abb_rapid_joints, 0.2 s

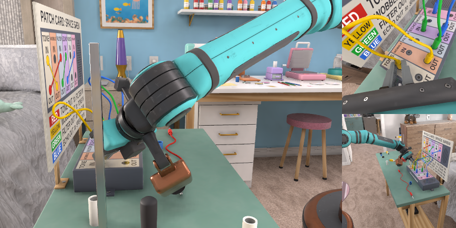R joints -34 29 85 -55 62 -83, 899 371 73, 59 -47 -66, -61 -79 1, 13. Camera 726 934 300, 6 -97 -24, -100 -6 1
MoveAbsJ [-33.9,28.7,84.5,-54.6,61.7,-82.9], vmax, fine, tool0;
g_MoveTo 12.5;

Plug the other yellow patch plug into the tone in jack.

MoveAbsJ [-33.8,28.6,84.5,-54.1,61.3,-83.6], vmax, fine, tool0;
g_MoveTo 26.5;
